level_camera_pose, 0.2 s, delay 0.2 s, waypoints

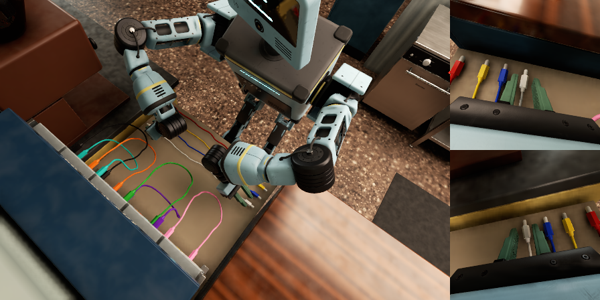R -239 869 535, -54 71 44, 62 -1 78, 28. L 136 870 237, 57 69 -44, -62 1 -78, 28. Base. Camera 899, 6 89 45, 100 -7 0
R440717384446571544562499578028 L534717309557569456438501422028 B500500500

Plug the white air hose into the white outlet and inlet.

R440720384446572544562499578028 L534720309557570456438501422028
